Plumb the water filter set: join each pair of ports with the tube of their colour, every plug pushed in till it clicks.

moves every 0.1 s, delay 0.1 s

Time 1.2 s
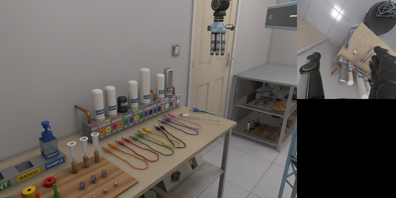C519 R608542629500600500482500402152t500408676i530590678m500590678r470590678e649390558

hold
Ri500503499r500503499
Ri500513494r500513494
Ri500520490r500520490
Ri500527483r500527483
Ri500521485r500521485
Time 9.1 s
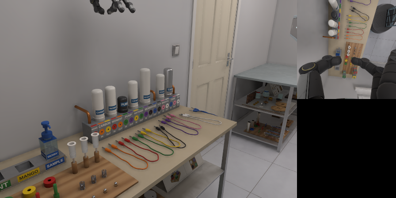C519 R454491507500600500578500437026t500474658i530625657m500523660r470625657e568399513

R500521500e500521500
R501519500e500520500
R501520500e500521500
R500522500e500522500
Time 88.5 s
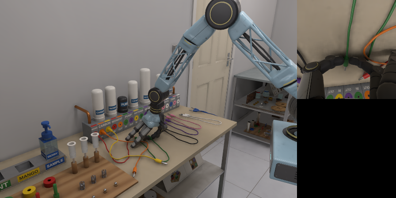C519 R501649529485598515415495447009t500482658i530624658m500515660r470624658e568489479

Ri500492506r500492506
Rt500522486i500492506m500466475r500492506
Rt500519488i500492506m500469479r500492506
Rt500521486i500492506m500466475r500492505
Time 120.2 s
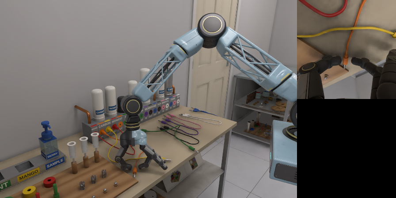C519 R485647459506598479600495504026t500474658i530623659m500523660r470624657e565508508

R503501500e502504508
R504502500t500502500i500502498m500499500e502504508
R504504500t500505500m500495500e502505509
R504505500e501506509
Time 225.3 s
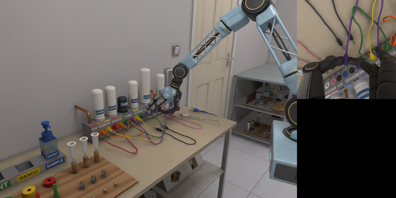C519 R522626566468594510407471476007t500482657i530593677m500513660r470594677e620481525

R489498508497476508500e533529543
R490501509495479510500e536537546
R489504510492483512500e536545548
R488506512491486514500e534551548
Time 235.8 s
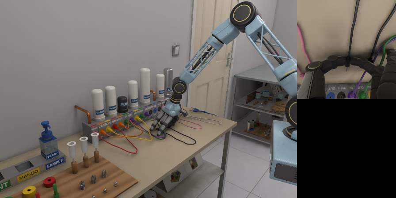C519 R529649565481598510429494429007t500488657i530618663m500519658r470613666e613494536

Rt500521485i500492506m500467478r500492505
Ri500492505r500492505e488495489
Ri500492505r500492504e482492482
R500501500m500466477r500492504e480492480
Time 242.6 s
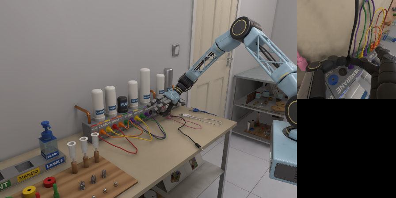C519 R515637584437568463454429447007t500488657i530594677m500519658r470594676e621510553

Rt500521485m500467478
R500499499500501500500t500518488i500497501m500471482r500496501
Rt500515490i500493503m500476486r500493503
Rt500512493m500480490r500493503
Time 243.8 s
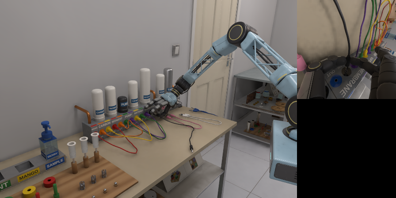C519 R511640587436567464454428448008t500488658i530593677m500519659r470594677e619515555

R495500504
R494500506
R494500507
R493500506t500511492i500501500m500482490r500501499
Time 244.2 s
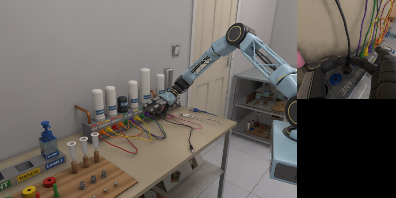C519 R509640589436567464454428448008t500488658i530593676m500519659r470594677e617516556

R493500506t500514491m500478488
Rt500516489i500501500m500475485
R496500503t500518488m500471483
R495500504t500520486m500469480
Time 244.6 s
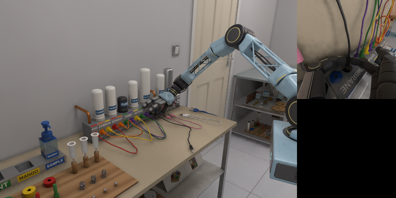C519 R508640591435567464454428448007t500488657i530594676m500519658r470595676e616518556

R495500504t500521484m500466476
R494500505
R493500507e492503499
R491500508
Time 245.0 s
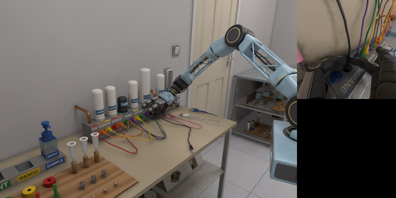C519 R508640591435567464454428448007t500489657i530595676m500519658r470595676e616518556

R489499510
R488499511
R492500507500500500500
R493500506
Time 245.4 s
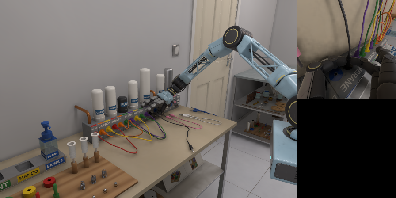C519 R506640593436567464455428448007t500489657i530595676m500519658r470595676e614519556

R495500505
R496500503
hold
R496500503
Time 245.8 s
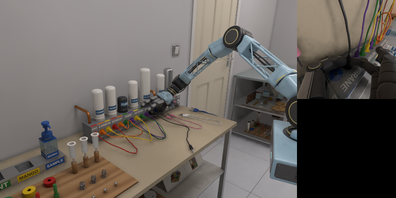C519 R506640593435567464455428447007t500489657i530595676m500519658r470595676e614520556

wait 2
R498500500
R501500498t500516489m500473484
Rt500506497m500489496
R500500499t500499500m500499500
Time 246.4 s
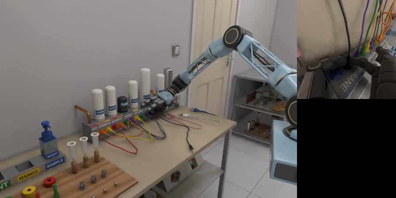C519 R506640593435567464455428448007t500489657i530595676m500519658r470595676e615519556

Rm500501500
Rt500500499
Rt500500499
R500499499t500497500m500502500
R502487499501500500500t500490500i500510495m500507500r500510495
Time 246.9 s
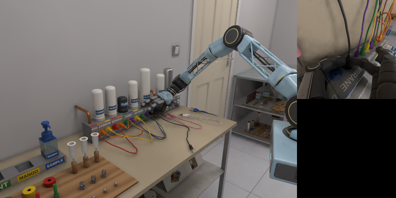C519 R506639593435567464455428448011t500486657i530595676m500521659r470595676e615519556

R507473498502500499500t500482502i500519489m500512501r500519489
R518457496506500495500t500478500i500520488m500511501r500520488e520461482
R528454493510501490500t500486500i500518488m500506501r500518488e530450475
R538473493516504483500t500496500i500512491m500501501e521447466
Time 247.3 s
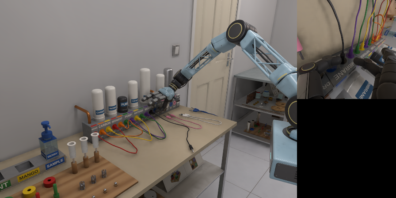C519 R509630592437570467453431445037t500471658i530611667m500531659r470611667e619510552

R544499496519508478500i500507494r500507494e503452460
R547512508515515478500i500504497m500498500e492464464
R552512523508521481500t500502500m500498500r500502498
R557508530503524484500t500501500i500501499
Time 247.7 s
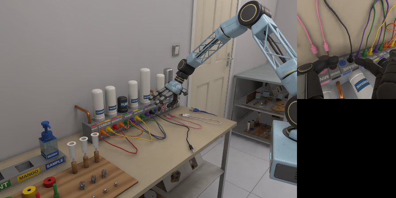C519 R527626592456589491431460440042t500466658i530623658m500532660r470623658e624490538

R558505530500525485500r500501499
R559501528499525485500
R560502528498525486500
R560503528496525486500
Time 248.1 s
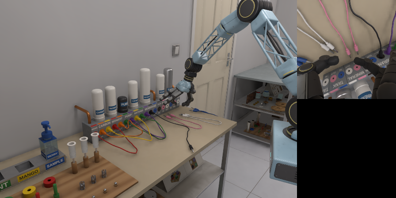C519 R552628605475597505408478469040t500467658i530624657m500531660r470624657e618485529

R559506530495525487500
R549515535495522489500
R537524539495518491500
R524527536496513493500
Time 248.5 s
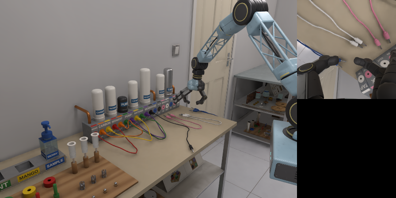C519 R576631617493600504400493504040t500467658i530624657m500531660r470624657e614489532

R514523527498508496500
R506513513
R502505505
hold
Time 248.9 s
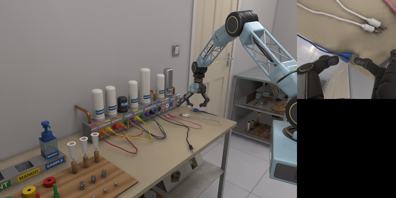C519 R583640629499600499402500517040t500467658i530624657m500531660r470624657e611500541

hold
R499499500501485500500t500499500m500501500
R499498500501470500500t500498500m500502500
R500496500502459501500
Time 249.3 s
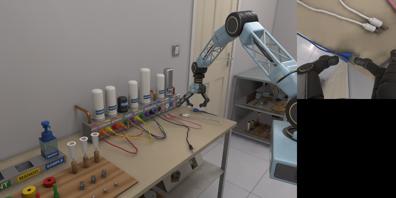C519 R583640629500600500400500509040t500467658i530624657m500531660r470624657e611500542

R500496500502454501500e521495505
R499495500501452502500e523497506
R498496501501452502500
R500497502500453502500
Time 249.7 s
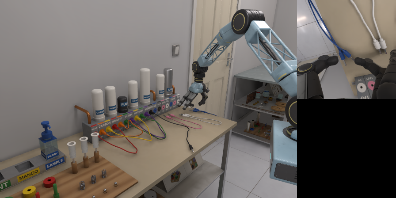C519 R583638629497600502415499447044t500465658i530624657m500532660r470624657e620498544

R500496501500453503500
R500497501500453503500
R500496501499453503500
R499497501499453502500
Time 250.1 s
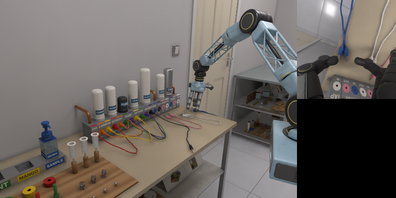C519 R582637629494600499470497405044t500465658i530624657m500533660r470624657e632500548

R499499502499459502500
R499501501499471501500
R499502501499480501500
R500504500499483501500
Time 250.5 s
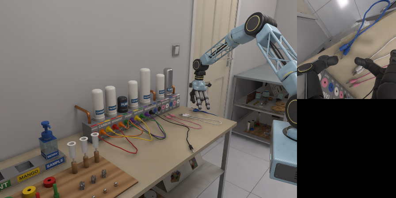C519 R582636630494600494528496404044t500465658i530624657m500533660r470624657e639504553

R500504500499482501500e523516513
R499505500499483500500e539527520
R501507501499484500500e545535523
R500508501499484501500e545542523
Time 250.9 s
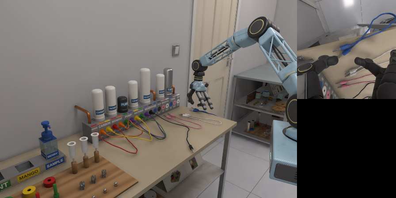C519 R582638630495599491552495415044t500465658i530624657m500533660r470624657e649511559

R499506502500488501500e535537518
Re518521509
hold
hold
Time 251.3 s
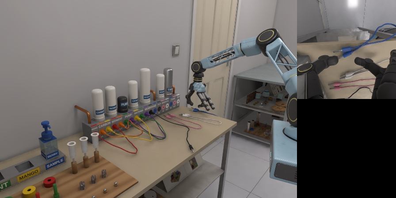C519 R582640631496599489566495425044t500465658i530624657m500533660r470624657e662525566

hold
R500507498500497500500e506508503
R500513496500495500500e510516506
R500516497e508517506
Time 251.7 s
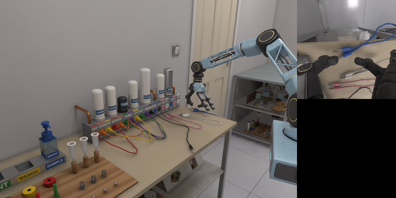C519 R582641630496599490567495426044t500465658i530624657m500533660r470624657e663526566

R499514498500498501500t500503500m500498500
R499510498t500507500m500495500
R501507500500500500500m500495500
R500503500m500495500
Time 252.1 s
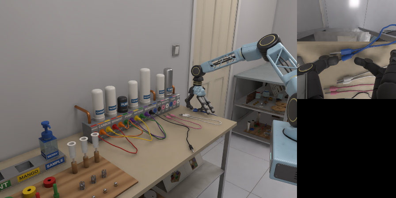C519 R581647629496599489570495428039t500468658i530624657m500531660r470624657e666532568

Rt500503500m500495500
R500500500m500495500
Rt500503500m500495500
Rt500503500m500495500
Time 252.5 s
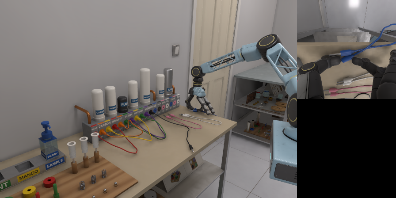C519 R582648629496599489569495428028t500472658i530624657m500524660r470624657e665532568

Rt500504500m500499500
Rt500500499m500498499
Rt500502498i500495504m500493497r500495504
Rt500504497i500493506m500489495r500493506
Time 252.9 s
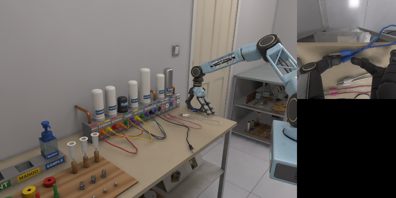C519 R582648629496599489569495428024t500475658i530624657m500522661r470624657e665532568

Ri500492506m500491496r500492506
Rt500507497i500492506m500490496r500492506
Ri500492506r500492506
Rt500505499i500492505m500495499r500492505
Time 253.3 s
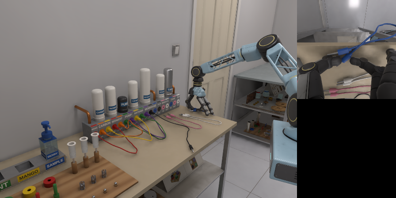C519 R582648629496599489569495428016t500476657i530616664m500516658r470616664e665532568

Rt500502500i500492505m500500501r500492505
Ri500492505r500492505
Rt500502500i500492504m500499501r500493504
Ri500493504r500494504
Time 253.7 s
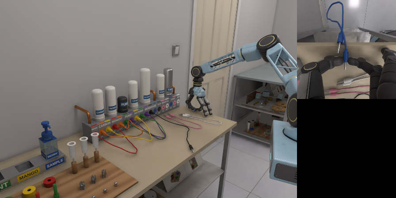C519 R582648629496599489569495428010t500480656i530606670m500513658r470606670e665532568

Rt500502500i500498501m500498500r500499501
Rt500502500i500501500m500497499r500503499
Ri500503499r500505497
Rt500503500i500504498r500505497
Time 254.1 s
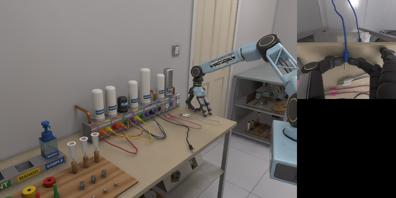C519 R582648629496599489569494428009t500481657i530604671m500513659r470603673e665532568

Rm500496499
Rt500504499i500500499m500495498r500501499
Ri500498501m500494498r500499501
Rt500505498i500497502m500493497r500497501
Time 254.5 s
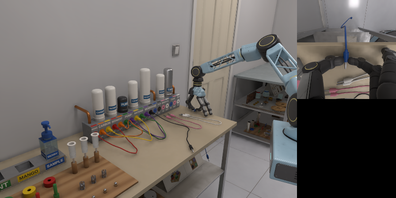C519 R581648629496599489569495428008t500481657i530607670m500513659r470607670e665532568

Ri500497502m500492497r500496502
Rt500506498i500495503m500491496r500496502
Rt500507497i500494503m500490495r500496502
Ri500493504m500489495r500495503
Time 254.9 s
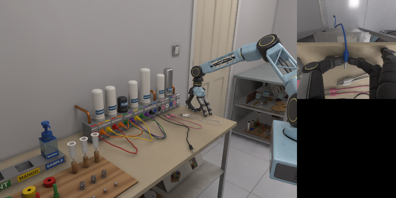C519 R582648629496599489569495428008t500482658i530605671m500513660r470603672e665532568

Rt500508496i500493504m500489494r500495503
Ri500492504r500495502
hold
hold
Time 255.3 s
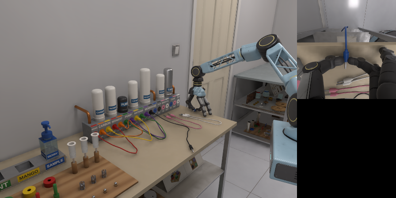C519 R582648629497599489569494428008t500482658i530602673m500513660r470597675e665532568

Ri500493503m500488494r500499501
hold
hold
hold
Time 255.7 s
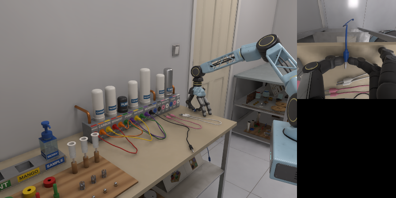C519 R582648629497599489569494428008t500482658i530601673m500513660r470596676e665532568

hold
hold
hold
hold
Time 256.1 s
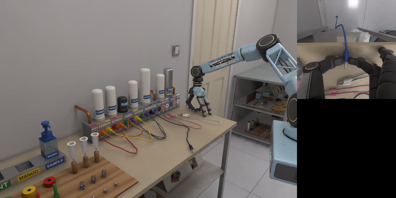C519 R582648629497599489569494428008t500482658i530600673m500513660r470595676e665532568

hold
hold
hold
hold
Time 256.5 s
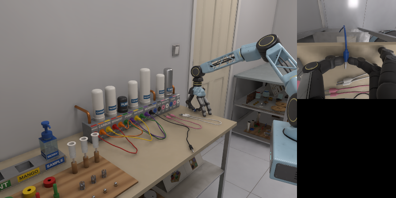C519 R582648629497599489569494428008t500482658i530600673m500513660r470595676e665532568

hold
hold
hold
hold
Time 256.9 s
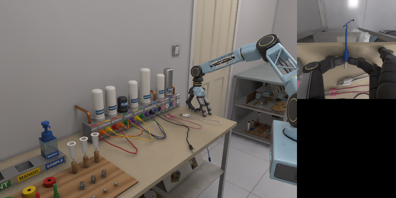C519 R582648629497599489569494428008t500482658i530600673m500513660r470595676e665532568

hold
hold
hold
hold
